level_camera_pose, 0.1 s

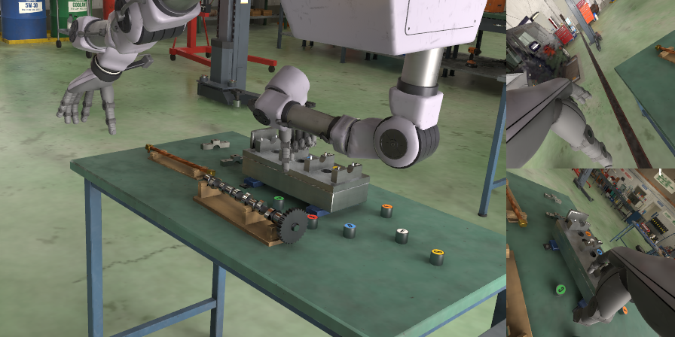R 120 478 1437, 6 100 -2, 30 0 95, 49, tips 15 3 124, 24 89 126, 5 43 75, -11 40 66, -27 38 60. L -324 399 1380, 0 100 0, 76 0 -65, 96, tips 15 12 123, 26 -105 124, 5 -106 125, -16 -106 122, -40 -102 103. Base. Camera 609, 2 33 94, 100 -6 0
R530619609506600498530500595049t500500500i500500500m500500500r500500500l500500500 L419600595500600500576500435096t500500500i500500500m500500500r500500500l500500500 B500500500

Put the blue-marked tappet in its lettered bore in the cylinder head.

R527630612508600498531500595046t500502500i500501500m500500501
